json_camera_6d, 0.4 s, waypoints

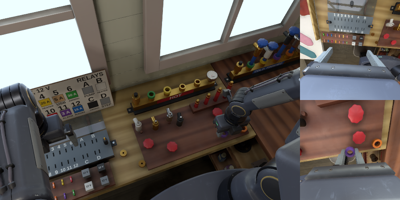R 281 123 915, -1 53 85, 97 -22 14, 30. L -257 128 632, -1 53 85, 94 -29 19, 110. Base. Camera 884, 1 -53 -85
{"right": {"position": [0.281, 0.123, 0.915], "rotation": [-0.260, -0.822, 0.506, 0.966, -0.218, 0.142], "gripper": 0.030}, "left": {"position": [-0.257, 0.128, 0.632], "rotation": [-0.350, -0.796, 0.494, 0.937, -0.293, 0.191], "gripper": 0.110}, "base": [0.000, 0.000, 0.000]}

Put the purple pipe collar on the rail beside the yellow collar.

{"right": {"position": [0.249, 0.056, 0.892], "rotation": [-0.282, -0.814, 0.508, 0.959, -0.236, 0.154], "gripper": 0.020}, "left": {"position": [-0.257, 0.129, 0.632], "rotation": [-0.350, -0.796, 0.493, 0.937, -0.293, 0.192], "gripper": 0.110}, "base": [0.000, 0.000, 0.000]}
